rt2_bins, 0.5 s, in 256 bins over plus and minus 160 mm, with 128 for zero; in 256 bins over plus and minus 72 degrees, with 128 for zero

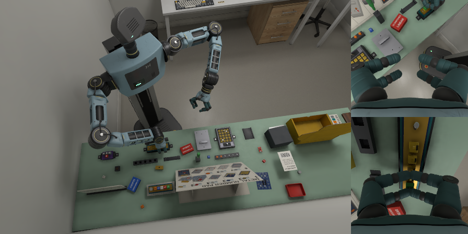R 393 -118 847, 1 1 -100, -91 41 -1, 0, tips 19 -5 109, 19 7 109, -19 6 105, -19 -6 105. L 381 185 989, 21 -58 -79, -94 -33 0, 29, tips 19 22 109, 19 -23 109, -19 -22 109, -19 23 109. Base. Camera 811 -217 2055, -40 22 -89, 58 81 -6

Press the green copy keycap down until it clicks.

0 128 128 120 128 128 128 255 128 128 128 128 128 128 128 129 128 128 127 128 128 128 128 128 128 128 189 128 128 128 128 128 128 128 128 128 128 128 128 128 128 128
